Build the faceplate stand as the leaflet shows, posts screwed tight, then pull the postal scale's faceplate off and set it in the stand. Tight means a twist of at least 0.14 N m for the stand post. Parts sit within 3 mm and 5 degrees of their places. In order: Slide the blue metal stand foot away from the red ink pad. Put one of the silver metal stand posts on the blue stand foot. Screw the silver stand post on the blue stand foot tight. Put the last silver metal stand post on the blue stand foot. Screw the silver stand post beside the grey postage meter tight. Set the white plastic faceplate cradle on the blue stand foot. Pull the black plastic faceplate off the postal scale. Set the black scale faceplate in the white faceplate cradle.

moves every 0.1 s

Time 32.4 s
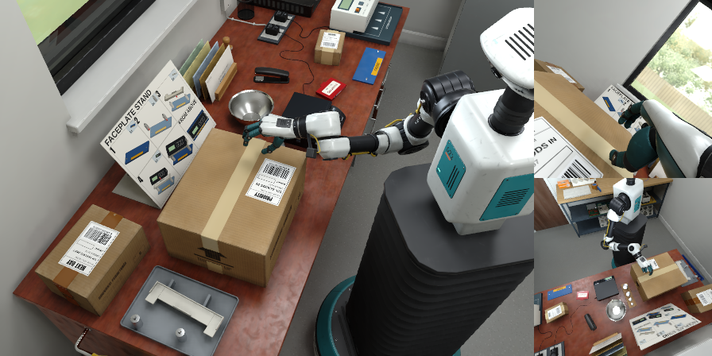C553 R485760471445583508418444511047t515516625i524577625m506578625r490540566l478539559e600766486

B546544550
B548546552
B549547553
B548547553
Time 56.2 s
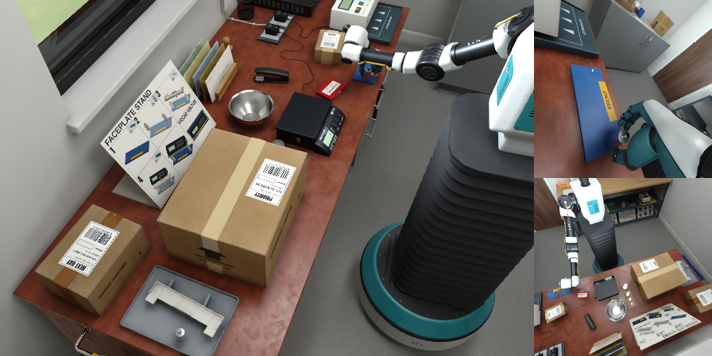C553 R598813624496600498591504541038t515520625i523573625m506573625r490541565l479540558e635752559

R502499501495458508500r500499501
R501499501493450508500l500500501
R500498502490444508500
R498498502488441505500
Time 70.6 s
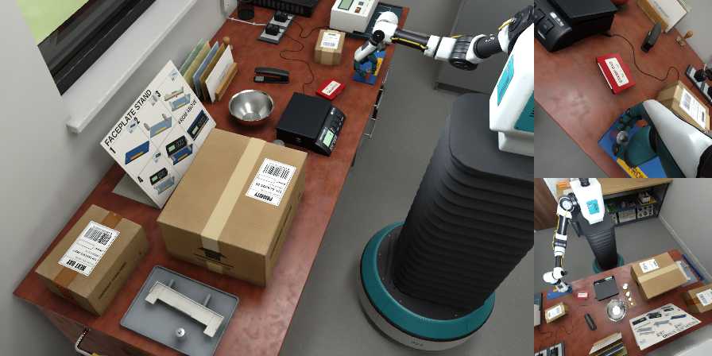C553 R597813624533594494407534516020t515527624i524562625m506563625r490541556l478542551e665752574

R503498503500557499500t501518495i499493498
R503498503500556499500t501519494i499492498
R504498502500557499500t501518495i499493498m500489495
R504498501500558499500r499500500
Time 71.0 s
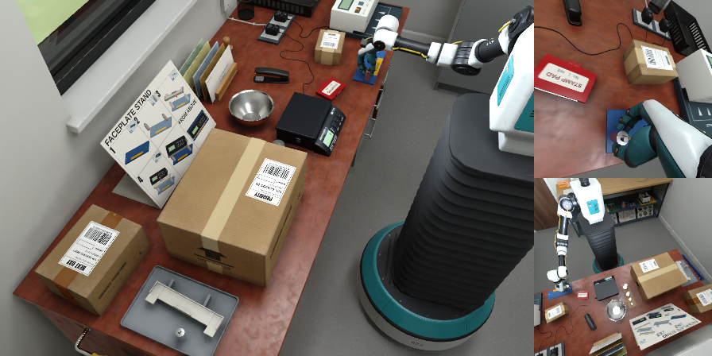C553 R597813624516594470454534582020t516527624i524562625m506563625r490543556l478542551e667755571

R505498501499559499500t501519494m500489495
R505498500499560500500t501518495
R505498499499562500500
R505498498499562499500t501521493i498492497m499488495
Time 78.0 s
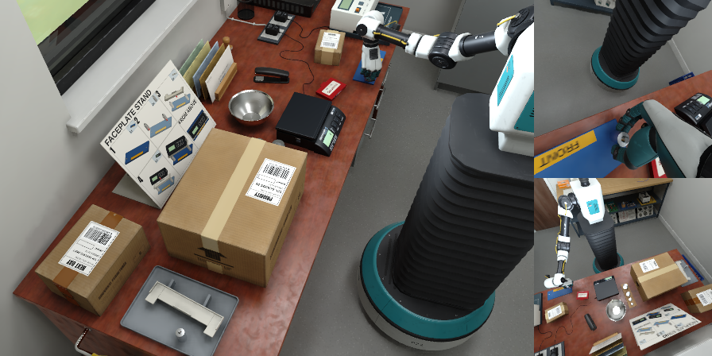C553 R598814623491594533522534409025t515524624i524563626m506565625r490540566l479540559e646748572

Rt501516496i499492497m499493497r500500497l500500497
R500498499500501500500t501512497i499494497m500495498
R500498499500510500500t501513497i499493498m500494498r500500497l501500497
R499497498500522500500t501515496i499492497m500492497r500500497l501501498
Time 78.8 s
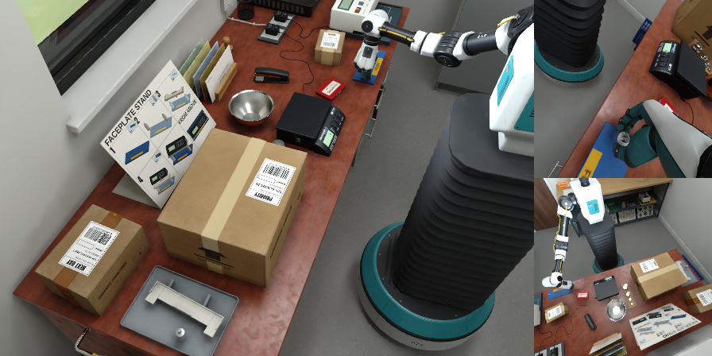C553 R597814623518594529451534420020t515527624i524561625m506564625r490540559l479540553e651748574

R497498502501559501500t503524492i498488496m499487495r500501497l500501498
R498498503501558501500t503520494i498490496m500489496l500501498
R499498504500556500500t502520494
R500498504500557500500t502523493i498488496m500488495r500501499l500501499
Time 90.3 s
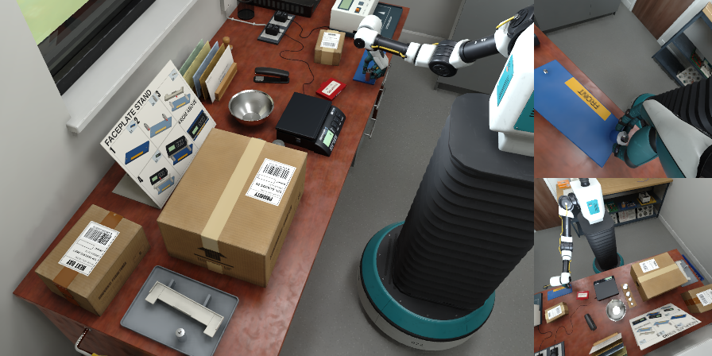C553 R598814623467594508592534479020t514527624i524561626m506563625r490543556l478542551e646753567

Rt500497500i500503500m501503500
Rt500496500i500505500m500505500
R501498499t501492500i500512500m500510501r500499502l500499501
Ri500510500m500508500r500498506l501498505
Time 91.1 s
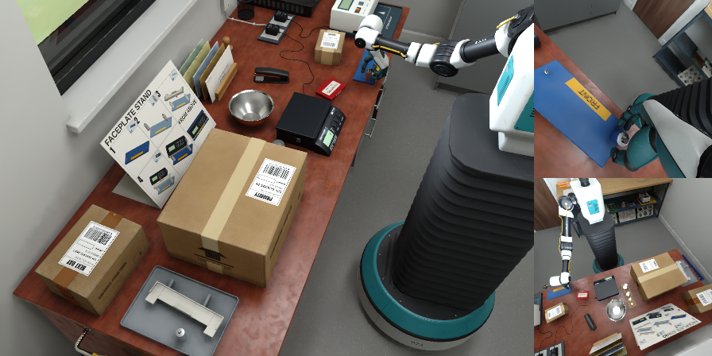C553 R599814623466594508592534480038t515520624i524573626m506573625r490540562l479539556e647753567

R501498499500492500500
R501498500500480500500r500500502
R500498501500465499500l500500501
R500498502501452497500r500501501
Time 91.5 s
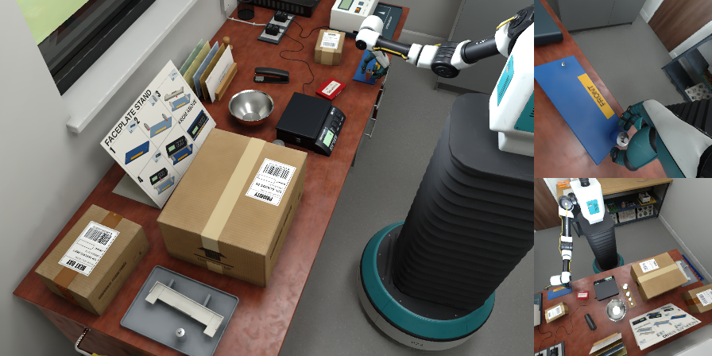C553 R599814624466594499594534503038t515520624i524573626m506573625r490539565l479539559e649754566

R498498502503445494500r500501501
R498498501505442491500
R496497500508442490500
R497498499511442492500
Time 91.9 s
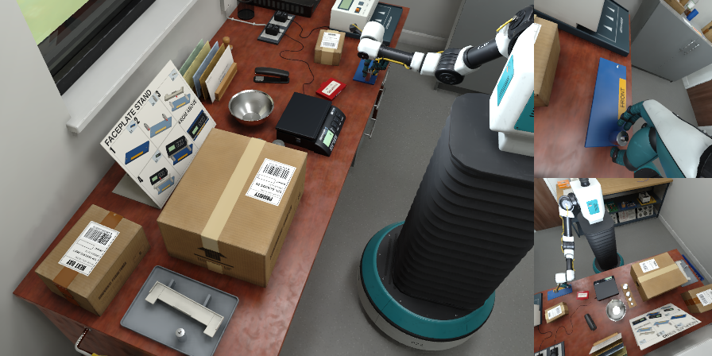C553 R598814624484597484566523571038t515520624i524573626m506573625r490540566l479539560e652758562

R497498498512442494500
R499498496513442496500
R499498497512442499500
R500499497509441502500
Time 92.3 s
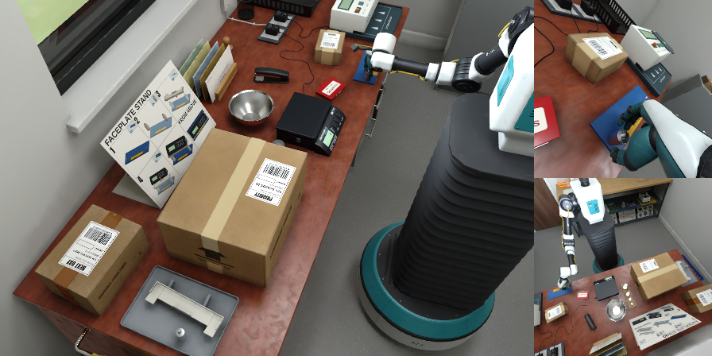C553 R598814624500600493504507600038t515520624i524573626m506573625r490540566l479539560e669764559

R500498498505442503500
R500498498502444502500
R499498498501449501500
R499497498500455501500
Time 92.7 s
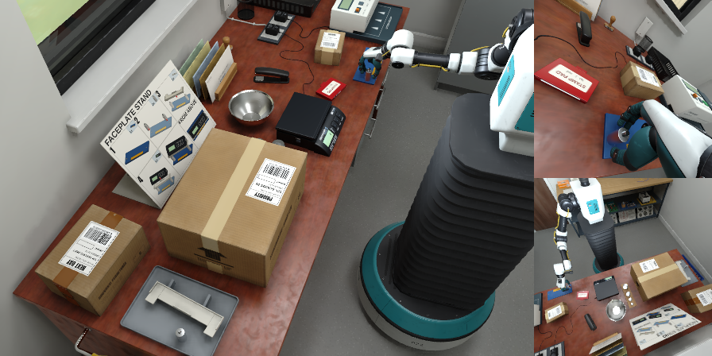C553 R598814624501600501426500567038t515520624i524573626m506573625r490540566l479539560e686757568

R499497498499459501500
R499498499499463501500
R499498500499467501500
R499497499499477501500
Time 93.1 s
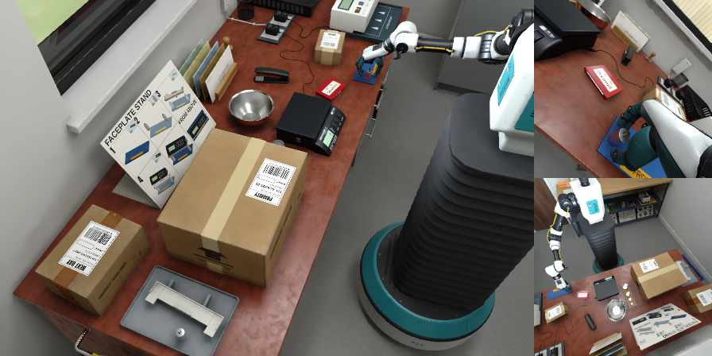C553 R598814624500600501402500521038t515520624i524573626m506573625r490540566l479539560e687749577

R500497499
hold
hold
hold
hold
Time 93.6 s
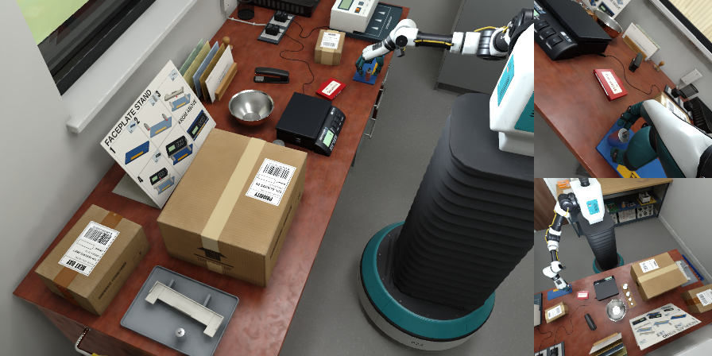C553 R598814624500600500401500511038t515520624i524573626m506573625r490540566l479539560e687748579

R499499499
hold
hold
hold
Rt500505500i500494500m500495500
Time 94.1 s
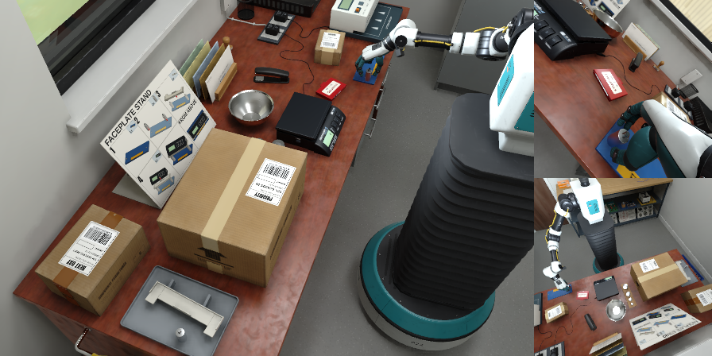C553 R597814624500600500401500512038t515520624i524573626m506573625r490540566l479539560e686748579

hold
Rt500505500i499494500
Rt500504500i499494500m500495500
Rt500504500i500494500
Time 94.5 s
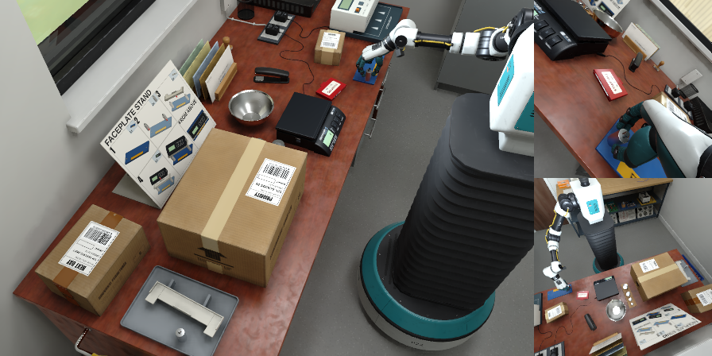C553 R597814624500600500401500512026t515525624i524566626m506568625r490540566l479539560e686748579

Rt500504500i500494500m500495500
Rt500499500i500494500m500495500
Ri500499499m500495500
Ri500499499m500495500
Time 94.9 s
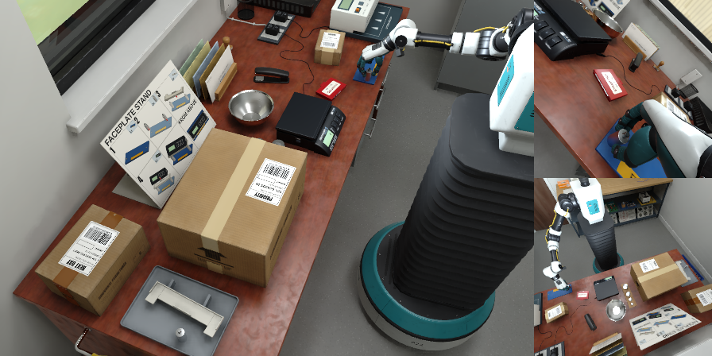C553 R597814624499600500401499512021t515525625i524561626m506562625r490540566l479539560e686748579

Rt500503500i500496499m500500499
Rt501516496i498490497m500494497r500500498l500500499
Rt502525492i497485496m499490495r500500497l501500497
R501499499500502500500t502525492i497486495
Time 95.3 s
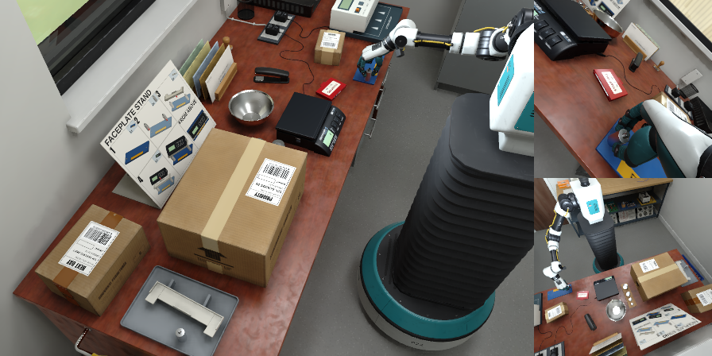C553 R597814624500600500401500512017t515528624i524560626m506560625r490540564l479539558e686748579

R501498500500510500500i498485495m499489495r500500497
R501498500500519500500m500490496r500500497l501500497
R501498500500524500500t503526491i497484494m500488495
R501499500500525500500t503524492m500490496r500500497
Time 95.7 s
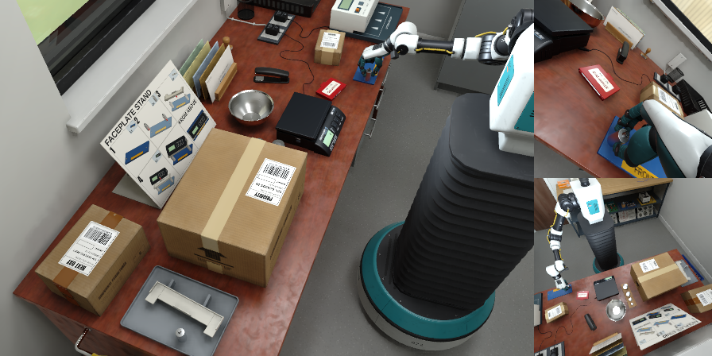C553 R597814624499600499405500533016t514528624i525559626m506560625r491540561l480539555e688750576

R501499500501525500500t504523492i496486494r500500497l500500498
R501498500501525499500l500500498
R501498500500525499500t504526491i496484494m500489495r499501498
R500499500500525500500t504529489i496481493m500487494r499501498l500501499
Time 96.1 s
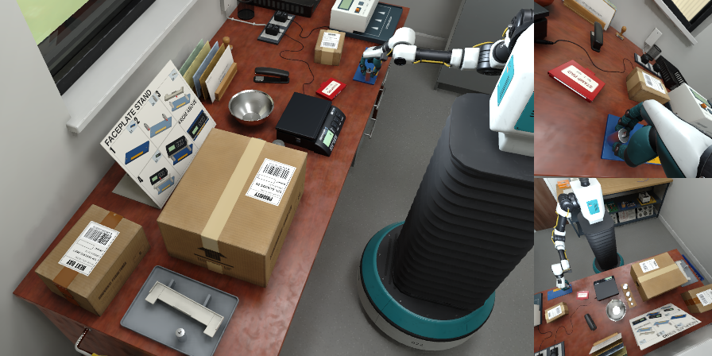C553 R597814624500600499425500566016t515528624i524560626m506560625r490540558l479539553e687756570

R501498500500525500500t503527490i496482493m500489495l500501499
R501498500500526500500t503524492i497484494m500491496r500501498
R501499500500526499500t503523492i497485494l500501499
R500499500500525499500t503527490i497483493m500490495r500502499
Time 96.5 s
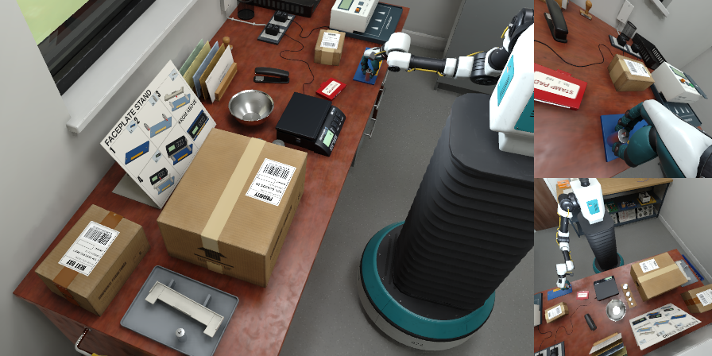C553 R598814624499600499449500586017t515528624i524560626m506559625r490541556l479540552e682761564

R500499500500525499500t503530488i496482492m499488494
R501498499501524500500t503527490i496484494m499490496l500501499
R501498499501524500500t504530488i496483493m499489495
R501498500500522500500t505533486i496481492m500488494l500501500
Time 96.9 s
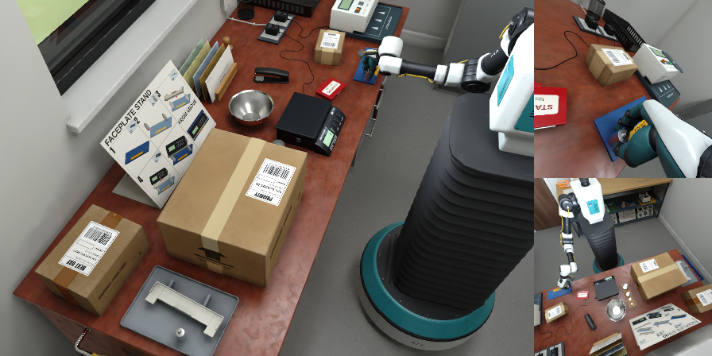C553 R598814624499600500481500598016t514528624i524559626m505559625r490542556l478542551e674764559

R500498500500515499500
hold
hold
Rt505532488
Rt502516496i498491497m500494498
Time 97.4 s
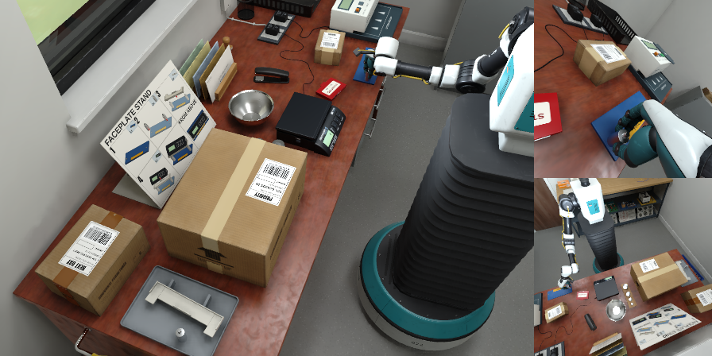C553 R598814624500600500495500600016t515528624i524559626m505559625r490543556l478542551e669765557

Rt500499500i500501500m500501500
Rt500498500i500503500m500503500
Rt500496500i500505500m500505500
Rt500491499i501514499m500513500r500499502l500499502
Rt501491499i500512499r500497503
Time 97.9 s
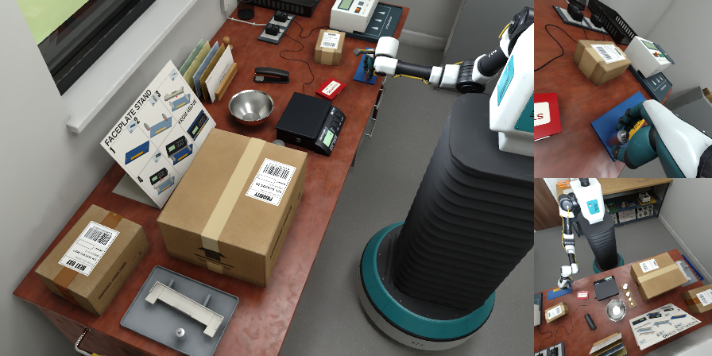C553 R598814624500600500495500600024t514524625i524563626m506563625r490543556l478542551e669765557

Rt501496500r500498506l501498506
Rt500501500i499502500m501503500r500499504l501499503
Rr500500503
Rr500500502l501499503
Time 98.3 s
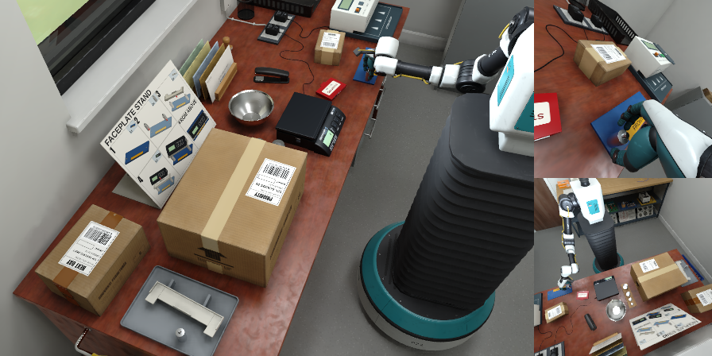C553 R598814624500600500494500600039t515519624i524573625m506573625r490540562l479540556e669765557

Rt500501500r500500502
Rr500500502
Rr500500502l500500502
Rr500500502
hold
R500499499500498500500
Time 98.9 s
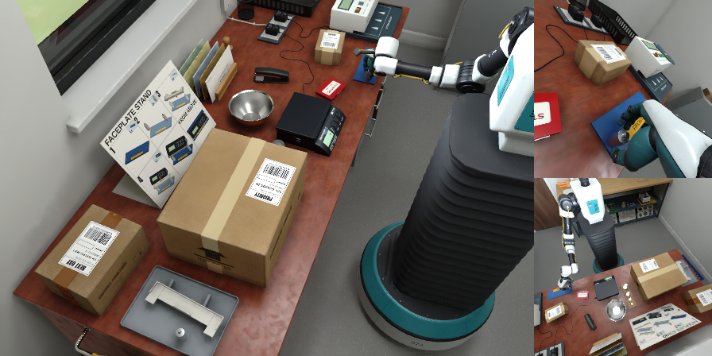C553 R598814624500600500494500600038t515520624i524573625m506573625r490540566l479539560e669765557

R500499499500489500500
R501498499500478500500
R501498499500465501500
R500498499500456501500
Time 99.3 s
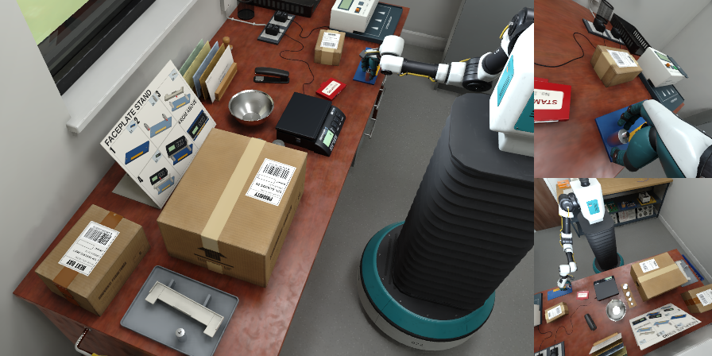C553 R598814624500600500467500594038t515520624i524573625m506573625r490540566l479539560e677763561

R500498499500451500500
R499497499500450500500
R499498499500454501500
R499497499500459501500
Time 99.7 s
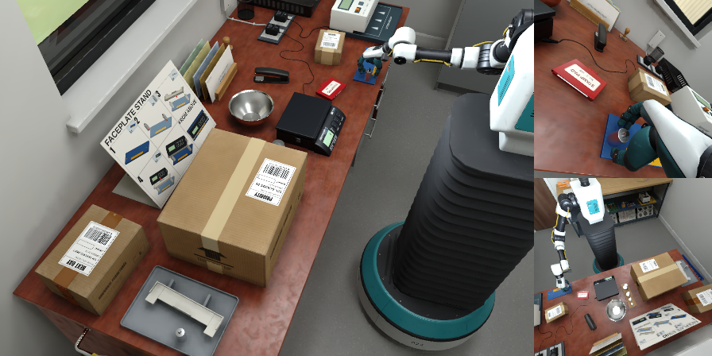C553 R598814624501600500420500560038t515520624i524573625m506573625r490540566l479539560e687754571

R500498499500464501500
R499497499500469501500
R499498499499478501500
R500497499499489500500
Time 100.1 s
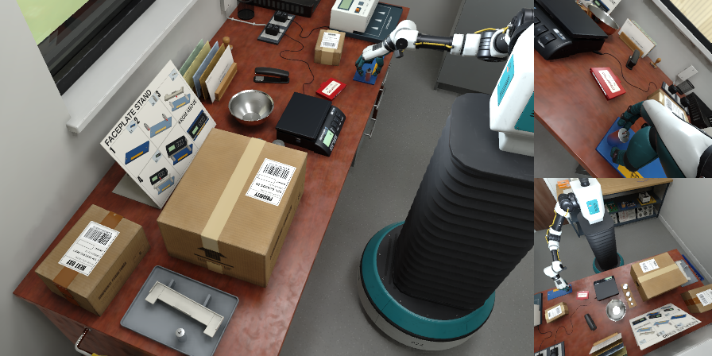C553 R598814624499600500401499514038t515520624i524573625m506573625r490540566l479539560e687748578

hold
R500498499500500500500
hold
Rt500504500i500496500m500496500
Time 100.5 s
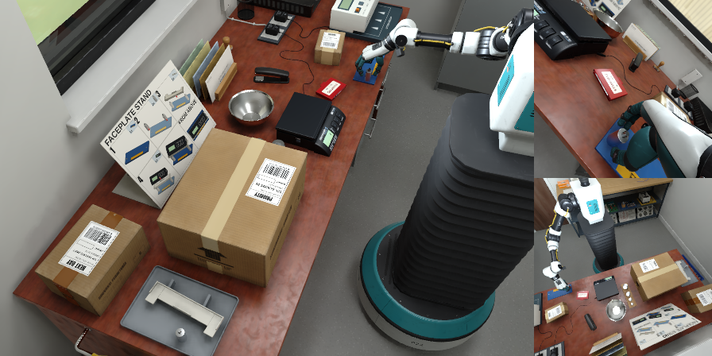C553 R597814624499600500401499511038t515520624i524573625m506573625r490540566l479539560e686748579

hold
Rt500504500i500496500m500496500
Rt500504500i500496500m500496500
Ri500496500m500496500
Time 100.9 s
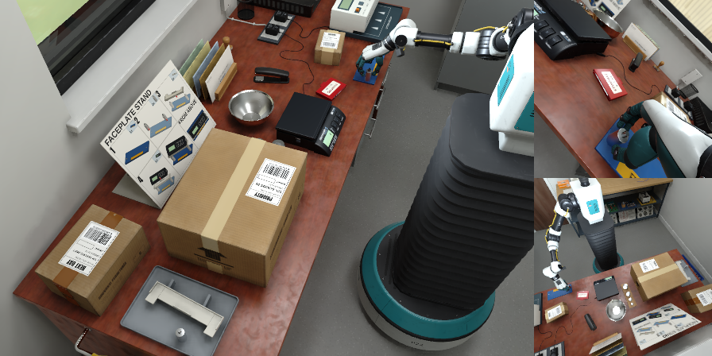C553 R597814624499600500401499511029t515524624i524568625m506569625r490540566l479539560e686748579

Rt500503500i500496500m500496500
Rt500503500i500496500m500496500
Rt500504500i500496500m500496500
Rt500499500i500496500m500496500
